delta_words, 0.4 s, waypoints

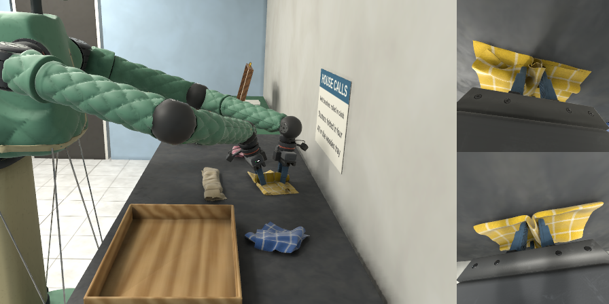R 139 564 1479, 34 93 9, -25 0 97, 24. L 217 565 1499, -11 99 -3, 25 0 -97, 26. Base. Camera 1431, 1 29 96, 100 -2 0

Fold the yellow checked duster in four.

R right 1 down 2 near 4 tipaway 0 close 16 L right 1 down 4 near 4 tipaway 0 close 18 B500500500
